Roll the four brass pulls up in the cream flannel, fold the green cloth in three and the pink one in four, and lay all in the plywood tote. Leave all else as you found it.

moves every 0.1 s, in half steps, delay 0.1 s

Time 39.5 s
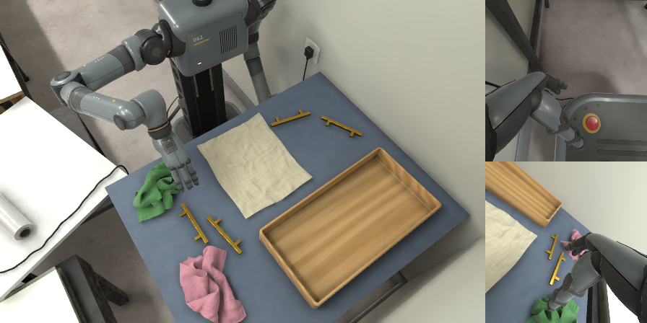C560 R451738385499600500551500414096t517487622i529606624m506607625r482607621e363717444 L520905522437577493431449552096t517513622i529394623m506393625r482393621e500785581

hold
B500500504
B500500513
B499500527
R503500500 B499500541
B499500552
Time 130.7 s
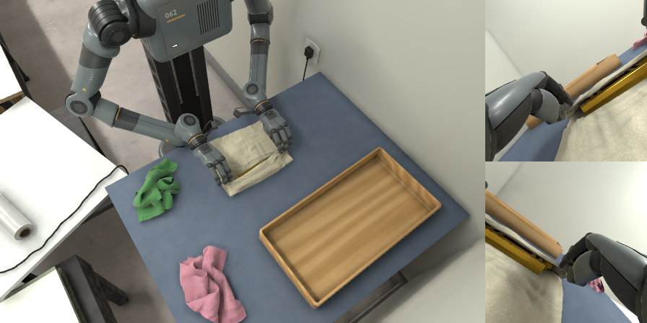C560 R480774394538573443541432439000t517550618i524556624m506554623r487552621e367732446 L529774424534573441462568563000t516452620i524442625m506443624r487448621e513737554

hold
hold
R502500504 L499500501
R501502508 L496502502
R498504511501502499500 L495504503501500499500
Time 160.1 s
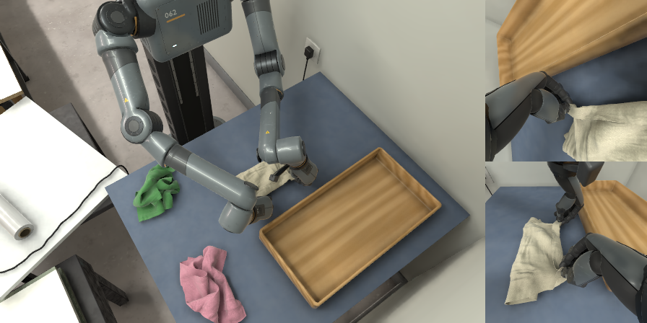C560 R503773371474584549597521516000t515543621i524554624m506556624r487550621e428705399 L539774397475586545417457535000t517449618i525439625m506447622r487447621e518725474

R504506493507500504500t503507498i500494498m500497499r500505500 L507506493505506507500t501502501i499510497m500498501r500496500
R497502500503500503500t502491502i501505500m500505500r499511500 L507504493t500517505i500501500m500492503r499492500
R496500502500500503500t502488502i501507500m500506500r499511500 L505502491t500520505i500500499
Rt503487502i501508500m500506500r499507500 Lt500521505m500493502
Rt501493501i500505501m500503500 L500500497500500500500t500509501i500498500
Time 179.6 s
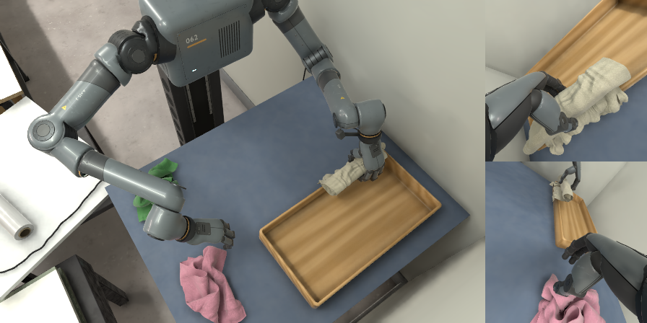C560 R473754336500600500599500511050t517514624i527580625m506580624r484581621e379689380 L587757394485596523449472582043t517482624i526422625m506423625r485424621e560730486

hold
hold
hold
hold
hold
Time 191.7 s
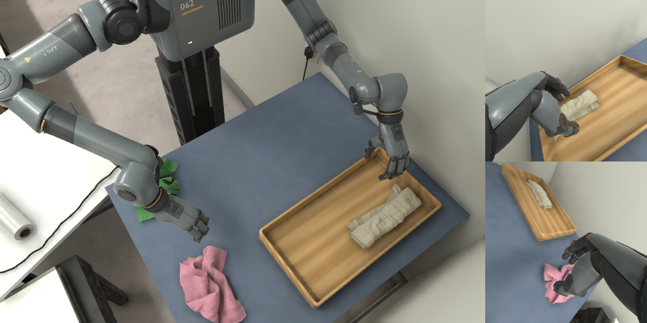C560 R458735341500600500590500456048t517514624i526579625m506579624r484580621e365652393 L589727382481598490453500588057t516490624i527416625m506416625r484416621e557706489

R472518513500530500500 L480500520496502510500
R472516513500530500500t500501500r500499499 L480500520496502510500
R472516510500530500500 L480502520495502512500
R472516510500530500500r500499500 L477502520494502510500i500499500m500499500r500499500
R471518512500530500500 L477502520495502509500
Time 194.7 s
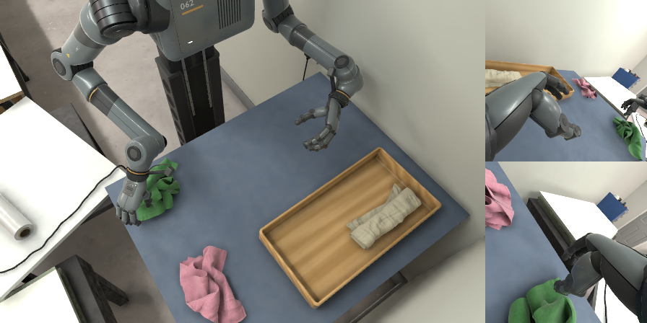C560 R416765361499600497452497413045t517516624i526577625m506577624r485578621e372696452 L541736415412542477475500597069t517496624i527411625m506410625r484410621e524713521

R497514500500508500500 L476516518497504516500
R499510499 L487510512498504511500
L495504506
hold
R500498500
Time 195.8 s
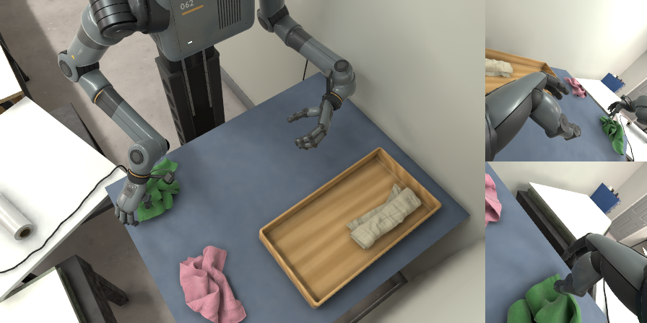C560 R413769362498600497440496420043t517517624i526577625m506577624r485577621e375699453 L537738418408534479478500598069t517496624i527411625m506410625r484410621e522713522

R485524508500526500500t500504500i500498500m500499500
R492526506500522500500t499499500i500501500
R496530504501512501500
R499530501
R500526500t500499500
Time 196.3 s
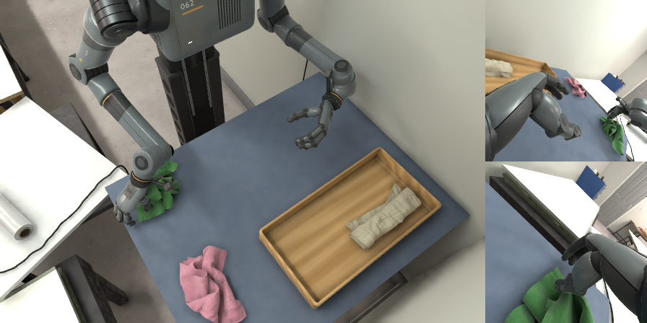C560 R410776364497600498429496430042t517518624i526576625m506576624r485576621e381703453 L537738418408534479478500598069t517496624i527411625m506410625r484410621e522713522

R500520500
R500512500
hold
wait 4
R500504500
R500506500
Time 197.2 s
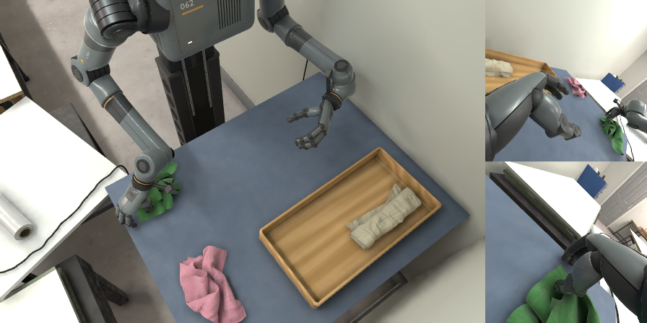C560 R410779364497600498429496430043t516517624i526576625m506576624r485576621e381704453 L537738418408534479478500598069t517496624i527411625m506410625r484410621e522713522

R499508501
Rt501500500
hold
Rt501501500i500499500r500497500
R501508501t501507500i500496500m500498500r500494500
Rt501514498i499492499m500496499
R500508503t502525494i499486497m500493498
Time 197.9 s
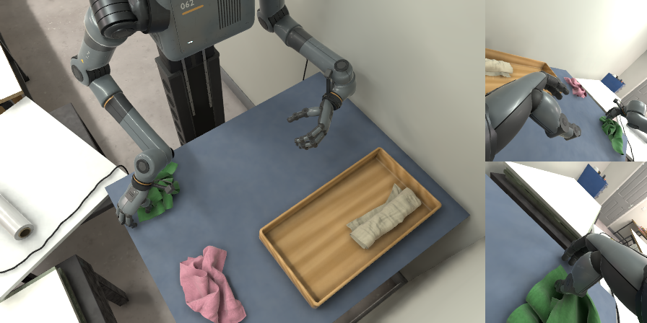C560 R410779364497600498429497430041t516518623i526575625m506576624r485574621e382704453 L537738418408534479478500598069t517496624i527411625m506410625r484410621e522713522

Rt502525493i499487497m500492498r500497500
R500504500i499490498m500493499r500496500
R504502501t500504500i500496500m500495500r500495500
R503504503t498481506i501508503m500501502r500500499
R502506504t498482506i501507502m500501502r500499500
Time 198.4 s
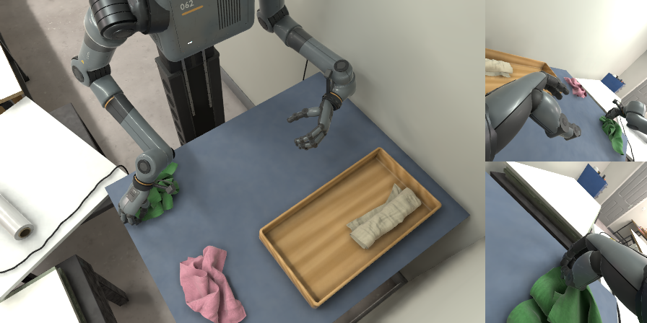C560 R411780364497600498429496430002t518544618i525559622m506566622r486566621e382704453 L537738418408534479478500598069t517496624i527411625m506410625r484410621e522713522

R502506504t499485504i501508502m500501502
R502510504t499492503i500501501m500498501r500498500
Rt500497502i500499500m500500499r500496500
R503510505t501505499i499494499m500498499r500496500
R503510505t502516495i499488496m500495498r500496500
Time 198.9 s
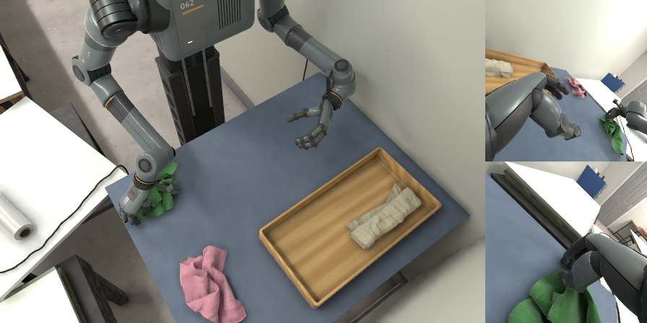C560 R411780365497600497429496430014t517536621i525566624m506566624r486564621e382704454 L537738418408534479478500598069t517496624i527411625m506410625r484410621e522713522

R502508504t502515495i499488497m500494499
R501506501t503522490i499485495m500492498r500498500
R503506503t503519490i499487495m500492498r500498500
Rt503518490i499486495m500493498r500497500
R504508504t503517491i499485494r500497500
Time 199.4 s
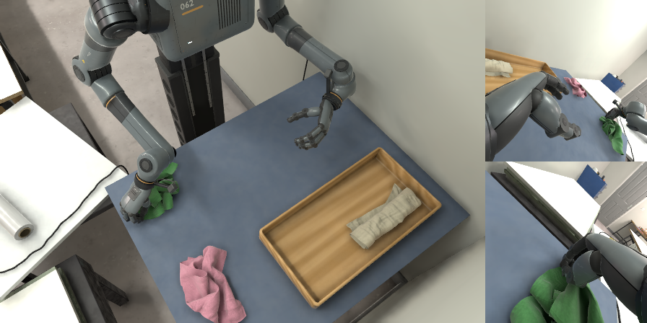C560 R412780365497600497429496430000t518550617i524557622m506558622r486561621e382704454 L537738418408534479478500598069t517496624i527411625m506410625r484410621e522713522

R504508504i499484494m500495499r500496500
R504508504t504517490i499483493
R504508504t504518490m500494498r500497500
R503510505i499482493m500494498
hold
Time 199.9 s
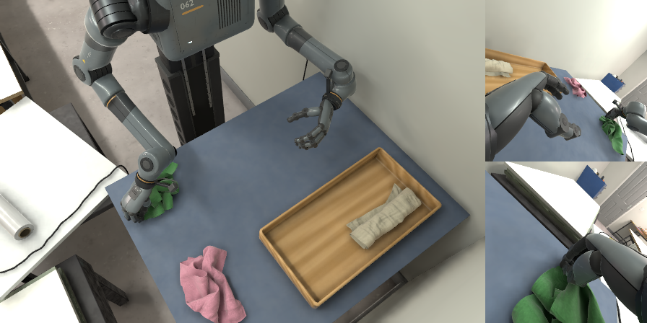C560 R412780366496600497429495430000t517551617i524556623m506556622r487556621e383704454 L537738418408534479478500598069t517496624i527411625m506410625r484410621e522713522

R503508505t505519489m500493497r500499500
Ri499482492r500499500
Rt505520489m500493497
Rr500499500
Ri498481492m500492497r500499500
Rt505520488
Rr500499500
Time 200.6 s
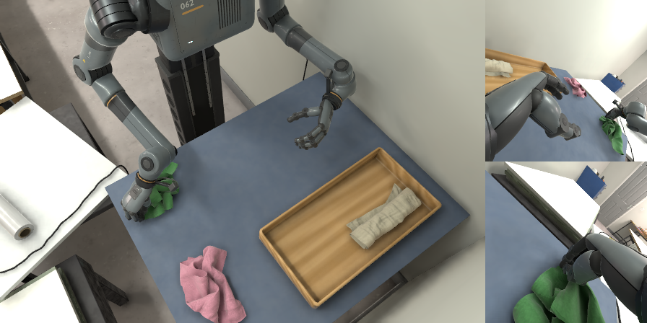C560 R412780366497600497429495430000t516551618i524556624m506556623r487553621e383704454 L537738418408534479478500598069t517496624i527411625m506410625r484410621e522713522

Rt505521488i498480491r500499500
Rm500491497
R500500500500500500500m500491496r500499500
R501498501501500499500t505522487r500499500
R504494501
R504482501r500499500
R504472501i498480490
R503470500501500499500
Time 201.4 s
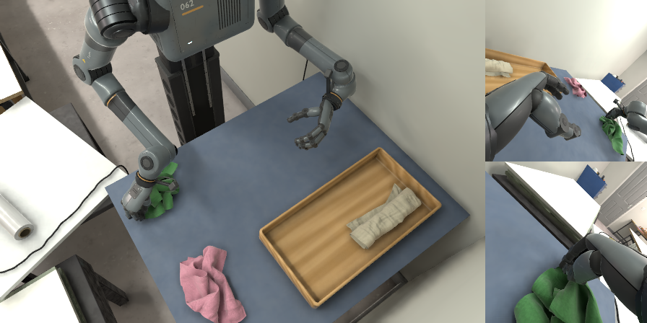C560 R413777366497600497429496430000t516551619i524555624m506555624r487552621e382704455 L537738418408534479478500598069t517496624i527411625m506410625r484410621e522713522

R504470498
R503474497m500491496
R501478499
R503482500500498500500
R503488500
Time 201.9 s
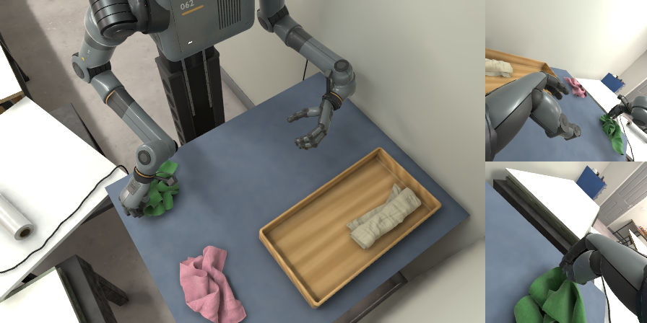C560 R414770366498600498429497430000t516551619i524555624m506555624r487551621e382703456 L537738418408534479478500598069t517496624i527411625m506410625r484410621e522713522

hold
hold
hold
R501488499500498500500
R505472497499494501500e488492495
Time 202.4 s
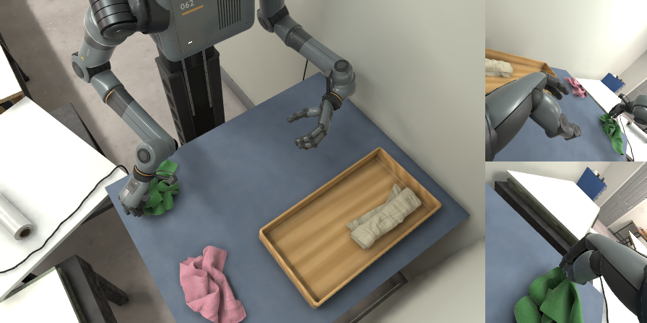C560 R414768365498600498430497429000t516551619i524555624m506555624r487551621e381703456 L537738418408534479478500598069t517496624i527411625m506410625r484410621e522713522

R511458497497490503500e484490494
R514448496496488504500e484490497
R515444495495488503500
R517444496495486503500
R520446496496486504500
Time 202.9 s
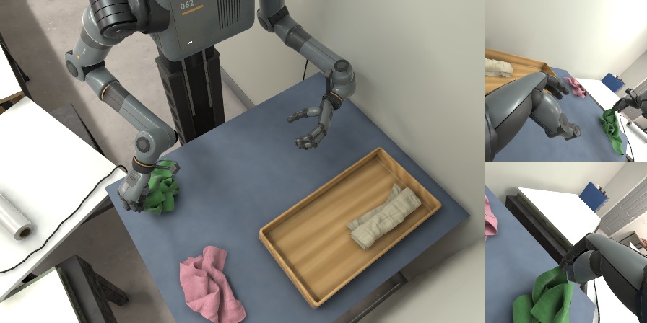C560 R418754364495600493438492422000t516552619i524555624m506555624r487551621e378700455 L537738418408534479478500598069t517496624i527411625m506410625r484410621e522713522

R522446496496488504500
R522446496495488503500e488496487
R522450496495486503500t506522487m500492496
R522450496495486503500
R518460497495488503500
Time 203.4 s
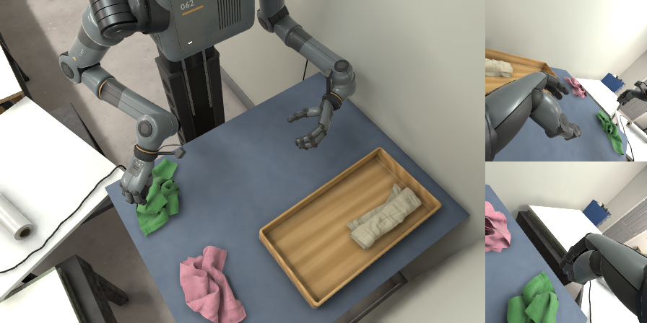C560 R425739363493599488449486415000t516552619i524555624m506554623r487551621e375699452 L537738418408534479478500598069t517496624i527411625m506410625r484410621e522713522

R510482501
R503496500i498479491
hold
R500500500t505518490i498481492m500493497
Rt503512493i499486494m500495498 B494500500
Rt502505497i499491497m500497499 B482500500
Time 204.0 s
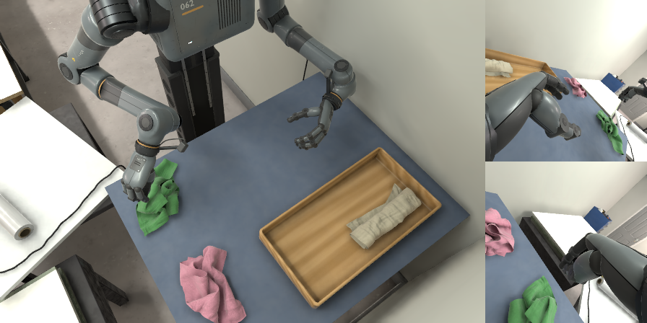C560 R426737363492599486452484414000t516552619i524555625m506554624r487551621e374699452 L537738418408534479478500598069t517496624i527411625m506410625r484410621e522713523

Rt501497500i500495499m500499500 B467500500
Rt500491502i500500501m500502501 B455500499
Rt499491502m500503501 B447500499
Rm500503501 B446500499
Rt500498500i500499499m500501500 B450500499
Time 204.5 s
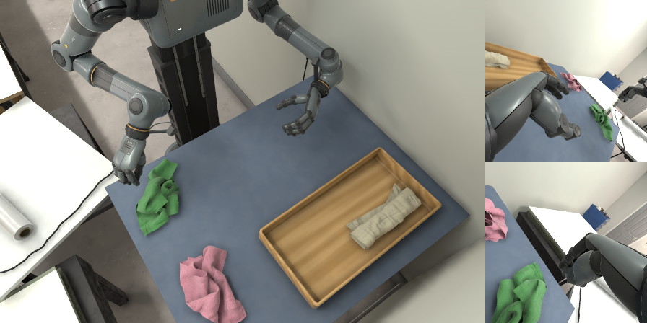C560 R414736382492599486451484414000t516544620i524556626m506556625r487551621e361699473 L525738437408534479478500598069t517496624i527411625m506410625r484410621e509713543

Rt502514494i499490495m500495498 B459500499
Rt500494502i500501500m500500501 B472500499
Rt500493503i500499501m500497501 B488500500
Rm500497500
Rt501498501
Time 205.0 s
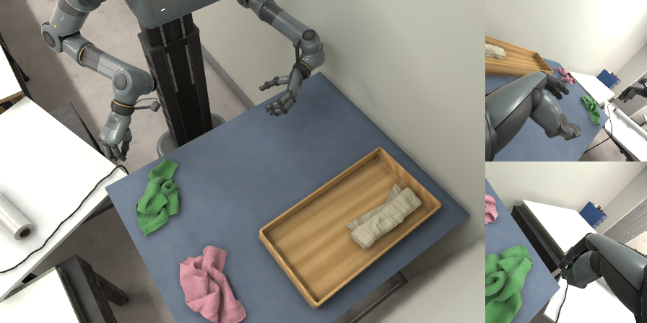C560 R404736396493599486451484414000t515539622i524555626m506554626r487551621e354699484 L516737451408534479478501598069t517496624i527411625m506410625r484410621e502713554

Rt501501500
Rt501502500m500499500
Ri500499499
Rt500501501
Rt500502501i500499499
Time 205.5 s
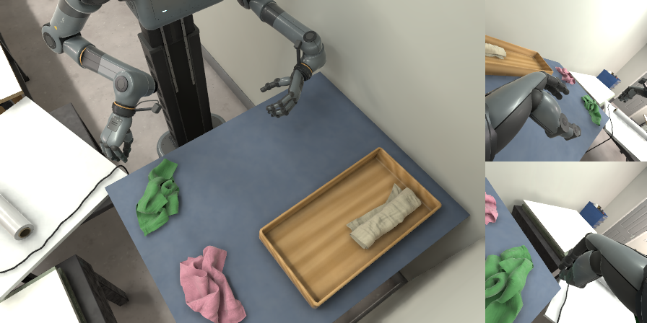C560 R405736395492599486451484414000t516539623i524552625m506551625r487551621e354699483 L517738450408534480478500598069t517496624i527411625m506410625r484410621e502713554

Rt500503501
Rt502509497i499493498m500497498
R500500500t503517493i499488496m500494497
R502504491500502500500t502512495i499492497m500497498r500501500
R507510480501504499500t501504498i500498498m500501499r500502500
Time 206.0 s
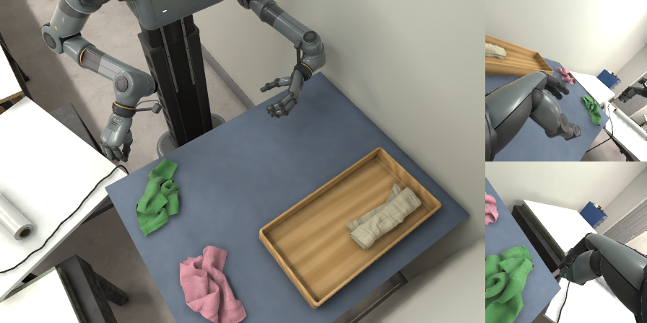C560 R405737395492599486451484414000t516542623i524551625m506550624r487551621e355700483 L517738450408534480478500598069t517496624i527411625m506410625r484410621e502713554

R515518465501506499500t501492501i501510501m500509501r499508500
R519524455504508498500t500496500i500504500m500504500r500503500
R520526453504510498500t500492501i501507500m500507501r499507500
R519526455503510497500t500497500i500501499m500502500r500502500
R516526458501508499500t500493500i501507499m500507500r499507500e529518459
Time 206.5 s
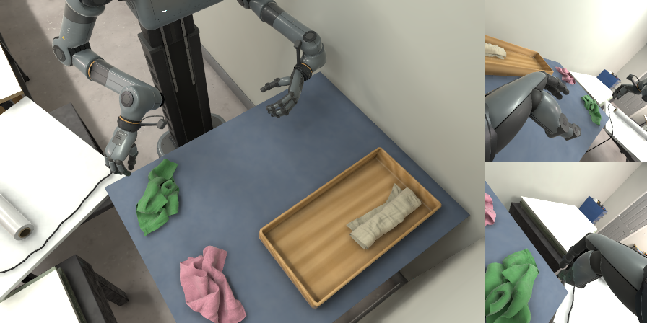C560 R410743384493599490445487418005t517536623i524558625m506557624r486558621e365708472 L517738450408534480478500598069t517496624i527411625m506410625r484410621e502713554

R515526459501508499500t500498500i500502500m500502500r500502500e526516459
R515528459503510497500t500493500i501507500m500507500r499506500e530516463
R515528459503510497500t500497500i500502500m500503500r500502500
R516530461503508497500t500492500i501507500m500508500r499507500
R515530462501508499500t500498500i500502500m500502500r500502500
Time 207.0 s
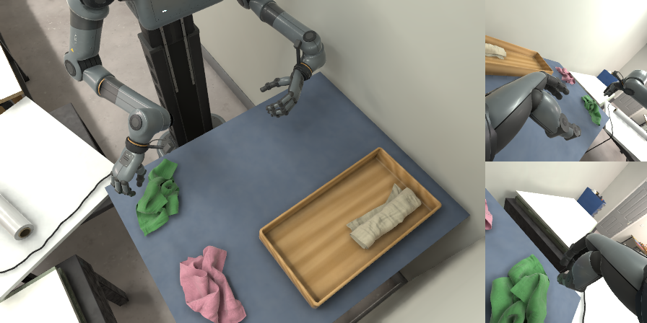C560 R413750374494600492438490422018t517530623i525564624m506564624r486564621e372711464 L517738450408534480478500598069t517496624i527411625m506410625r484410621e502714554

R512530465501510499500t500493500i501507500m500507500r499507500
R512530465503510497500t500498500i500502500m500502500r500502500
R512528465501510499500t500492500i501507500m500507500r499507500
R512528465501512499500t500498500i500502500m500502500r500502500
R512528465501512499500t500493500i501507500m500506500r499507500
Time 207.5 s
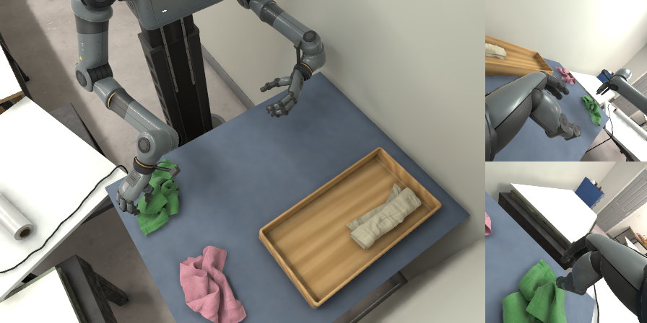C560 R417759363495600495430493429034t516522623i526572624m506572625r485572621e383714453 L517738450408534480478500598069t517496624i527411625m506410625r484410621e502714554

R511530467501512499500t500498500i500502500m500502500r500502500
R507532474500512500500t500493500i501507500m500507500r499507500
R505532486500510500500t500489500i501510500m500511500r499510500
R502530494499506499500t500489500i501511500m500511500r499511500e508498488
R501528499
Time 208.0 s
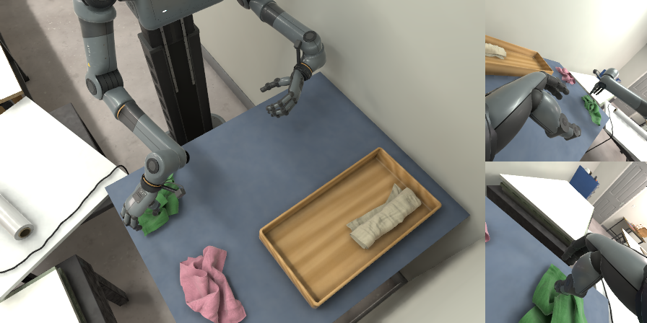C560 R419767356495600497423495437049t516514623i527580624m506580625r484580621e390714448 L517738450408534480478500598069t517496624i527411625m506410625r484410621e502714554

R500516500
hold
R500500500
hold
hold
R500504500
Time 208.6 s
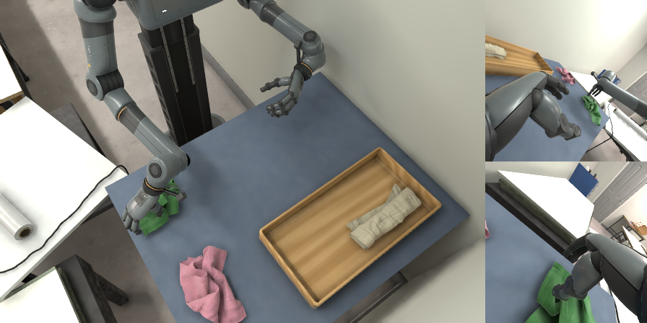C560 R420771356496600496422495437063t516507623i527587624m506587625r484587621e390714447 L517738450408534480478500598069t517496624i527411625m506410625r484410621e502713554

R500512500501500499500
R501518501
R501524501503500497500
R501524501
R501522501501500499500
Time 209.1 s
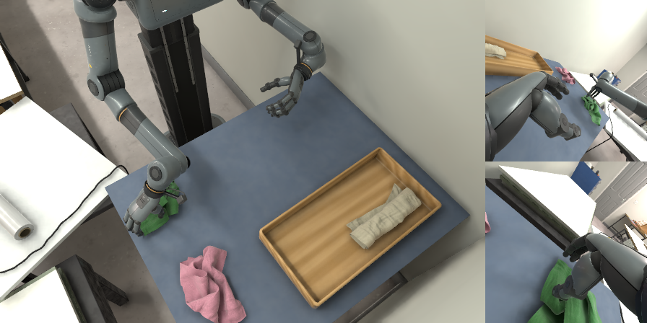C560 R420776356498600498422497437063t516507623i527587624m506587625r484587621e391714447 L517738450408534480478500598069t517496624i527411625m506410625r484410621e502713554

R500518503501500499500
R500512503
hold
R500502500
hold
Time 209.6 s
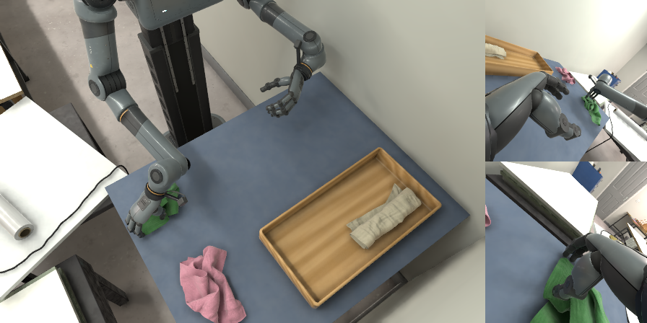C560 R420779357498600499422498437064t517507623i527587624m506587625r484587621e392714447 L517738450408534480478500598069t517496624i527411625m506410625r484410621e502713554

hold
Rt501499500
hold
R500502500
R500506500
R500508500
R500510500t501500501
hold
Rt501502500i500498500m500498500r500498500
Rt501506500i500496500m500499500r501494500
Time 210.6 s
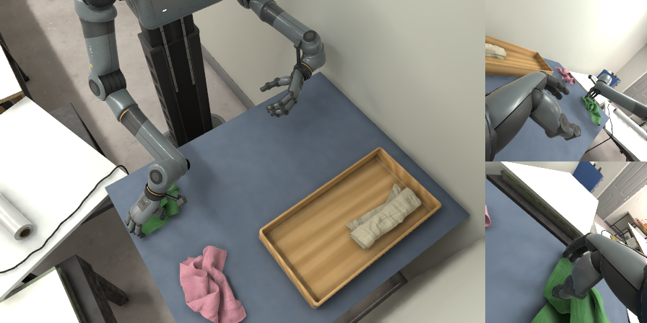C560 R420779356499600499422498437064t516506624i527587624m506587625r484587621e392714447 L517738450408534480478500598069t517496624i527411625m506410625r484410621e502713554

Rt501501500i500498500m500498500r500498500
R499508501t501505500i500497500m500498500r500496500
R499508501t501503500m500497500r500500499
Rt501506500i500496500m500499500r500495500
Rt501514500i499493500m500497500
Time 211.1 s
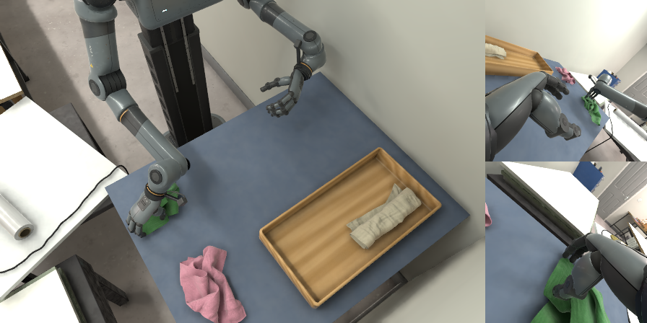C560 R420780357499600499422499437059t516508623i527583624m506584625r484582621e392714447 L517738450408534479478500598069t517496624i527411625m506410625r484410621e502713554

Rt502520498i499490499m500495499r500495500
R497510500t502520498i499490499m500494499r500496500
Ri499492499m500494499r500494500
Rt500505500i500496500m500495500r500494500
Rt500498501i500501501m500498501r500498500
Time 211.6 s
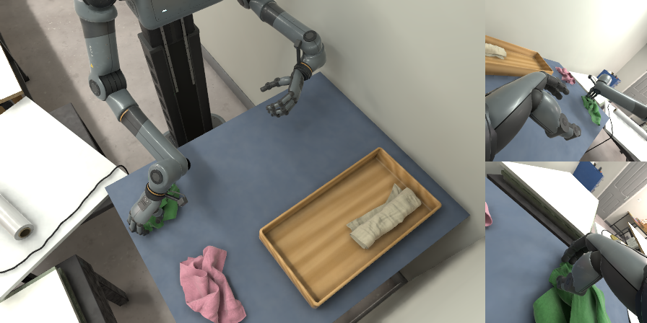C560 R420780357499600499422498437029t518528621i526570623m506577624r485574621e392714447 L517738450408534479478500598069t517496624i527411625m506410625r484410621e502713554

Rt499492502i501506501m500501501r500503500
R497508500501500501500t499488502i501508501m500503501r499506500
Rt499487502m500503500
Rt499486501i500504500
Rt499487501
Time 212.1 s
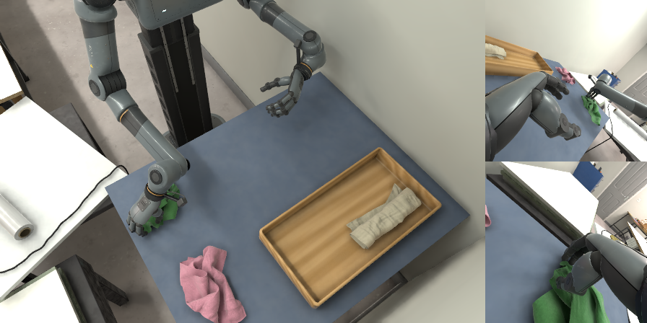C560 R420780356499600499422498437040t517521623i526577625m506578625r485578621e392714447 L517738450408534480478500598069t517496624i527411625m506410625r484410621e502713554

Rt500489501
Rt500497501i500498500m500498500r500498500
R500510503t501506500m500499500r500495500
Rt501515498i500494499m500497499
Rt502522496i499491499m500496499
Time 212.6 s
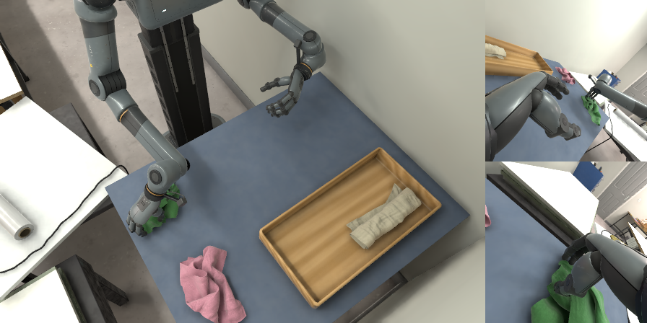C560 R420779357499600499422499437045t516515624i526577624m506577624r485575621e392714447 L517738450408534480478500598069t517496624i527411625m506410625r484410621e502713554

Rt502523495i499490498m500494499r500498500
Ri499491499m500494500r500496500
Rt500504500i500496500m500495500r500495500
Rt499497502i500500501r501494500
R501508501t499494503r500495500
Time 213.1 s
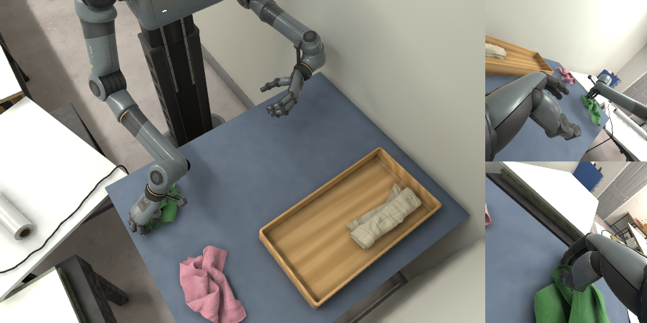C560 R420780356498600499422498437013t518538620i525565623m506570623r485570621e392714447 L517738450408534480478500598069t517496624i527411625m506410625r484410621e502713554

Rt499494502m500498501r500496500
Rt499494502i500502501m500499501r500497500
Rt499494502
R501510501t499494502i500502501
Rt499493502i500503501m500501501r500501500
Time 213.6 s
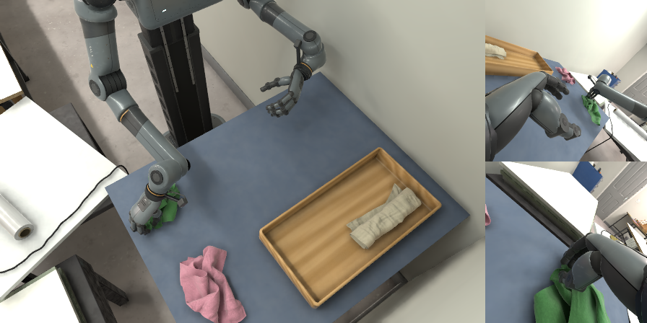C560 R420780356498600499422498437016t517535621i525566624m506568624r486564621e392714447 L517738450408534480478500598069t517496624i527411625m506410625r484410621e502713554

Rt499489502i500505501m500503501r500505500
Rt499487502i501506500m500504500r499508500
R499510501t500487502
Rt500488502i500504500m500503500
Rt500488501i500501500m500501500
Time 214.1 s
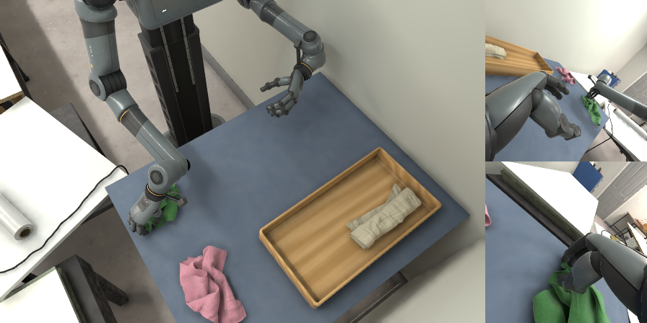C560 R420780356499600499422498437028t517527623i526572624m506572624r485572621e392714447 L517738450408534480478500598069t517496624i527411625m506410625r484410621e502713554

Rt500488501
R502510504t500495501i500498500m500498500r500498500
Rt500503500m500499500r500495500
Rt501513498i500494499m500497499
R499510501t502521495i499490498m500495499
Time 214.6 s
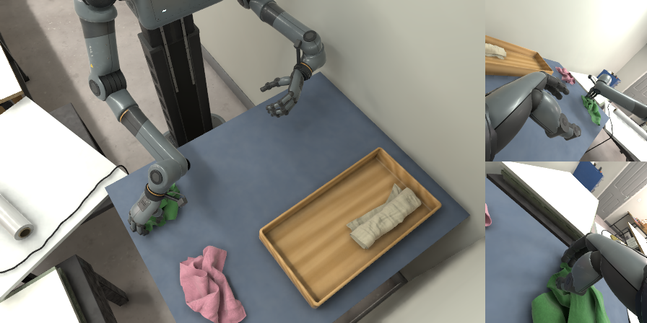C560 R420780357499600499422499437029t517525623i526570624m506571624r486568621e392714447 L517738450408534479478500598069t517496624i527411625m506410625r484410621e502713554

Rt502524493i499488497m500494498
Rt502519494i499490498m500494499r500498500
R500506500t500507498i500495499m500495500r500496500
R501508501t500499502i500498500m500498501r500496500
Rt499495503i500500501r500496500
